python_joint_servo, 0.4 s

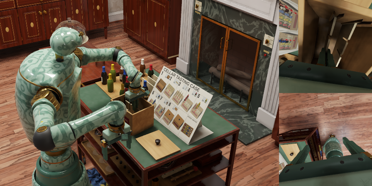R joints 125 75 -104 113 -120 120 -137, 420 -382 1040, 0 0 -100, -72 -70 0, 110. L joints 80 50 -82 117 110 -109 57, 432 208 874, 0 1 -100, -71 -71 -1, 4. Torso joints 287. Base. Camera 635 -1608 2072, -8 85 -51, 100 10 0
right.servo_j([2.189, 1.314, -1.820, 1.980, -2.103, 2.100, -2.393])
right.gripper.move(0.110)
left.servo_j([1.394, 0.865, -1.438, 2.046, 1.919, -1.896, 0.989])
left.gripper.move(0.004)
torso.move(0.287)
base.move(0.000, 0.000, 0.000)

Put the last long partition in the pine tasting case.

right.servo_j([2.188, 1.313, -1.820, 1.979, -2.103, 2.100, -2.393])
left.servo_j([1.382, 0.863, -1.438, 2.039, 1.903, -1.886, 0.979])
left.gripper.move(0.000)
